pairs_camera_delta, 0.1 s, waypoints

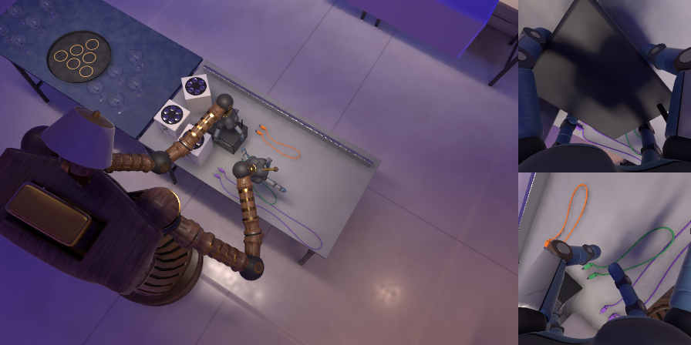R 26 -15 2041, 36 -2 93, -64 72 26, 24, tips 0 -22 179, 146 0 157, 0 22 179, -146 0 157. L -176 -235 2211, -5 35 94, 56 -77 32, 133, tips 0 78 179, 102 1 180, 0 -75 179, -101 1 180. Base. Camera 2877, 5 -35 -93

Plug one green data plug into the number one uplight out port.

R: position x=+0 y=-1 z=+0 rotation rx=+0.5 ry=+0.1 rz=+0.0 grip=-1 thumb thumb_x=+0 thumb_y=+0 thumb_z=+0 index index_x=+1 index_y=+0 index_z=+0 middle middle_x=+0 middle_y=+0 middle_z=+0 ring ring_x=-1 ring_y=+0 ring_z=+0 | L: position x=+2 y=-4 z=-5 rotation rx=-0.5 ry=-0.2 rz=-0.5 grip=-15 thumb thumb_x=+0 thumb_y=-24 thumb_z=-3 index index_x=-53 index_y=-1 index_z=+2 middle middle_x=+0 middle_y=+47 middle_z=-11 ring ring_x=+52 ring_y=-1 ring_z=+1 | base forward=+0 left=+0 turn_left=+0.0
